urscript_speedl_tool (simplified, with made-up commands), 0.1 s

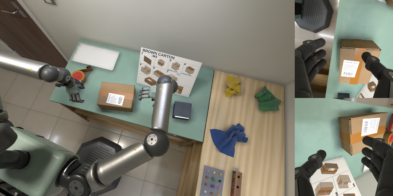R -1 983 366, -49 87 7, -86 -50 11, 69, tips 0 -44 145, 23 43 146, 0 43 147, -23 43 146. L -414 971 387, 2 100 -1, 14 1 99, 69, tips 0 45 145, 23 -42 146, 0 -42 147, -23 -43 147. Base. Camera 1224, 0 94 35, 100 0 0

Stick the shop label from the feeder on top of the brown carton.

right: speedl(in_tool([0.005, -0.001, -0.007, 0.00, 0.00, 0.00]), a=5)
right: rq_move(114)
right: set_thumb([0.000, 0.000, 0.000])
right: set_index([0.000, 0.000, 0.000])
right: set_middle([0.000, 0.000, 0.000])
right: set_ring([0.000, 0.000, 0.000])
left: speedl(in_tool([0.012, -0.004, -0.005, 0.00, 0.00, 0.00]), a=5)
left: rq_move(114)
left: set_thumb([0.000, 0.000, 0.000])
left: set_index([0.000, 0.000, 0.000])
left: set_middle([0.000, 0.000, 0.000])
left: set_ring([0.000, 0.000, 0.000])
set_base([0.000, 0.000, 0.00])
